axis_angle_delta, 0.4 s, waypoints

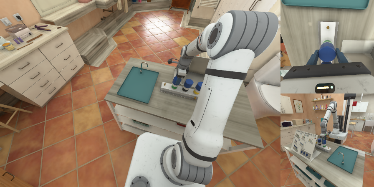R 582 45 981, -1 0 -100, 100 6 -1, 57. Camera -6 169 1551, 56 15 -81, 26 -96 0

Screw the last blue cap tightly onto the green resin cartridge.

position: 0.1 0.0 0.0; rotation: 0.00 0.00 -1.00 5.5; gripper: 5.1
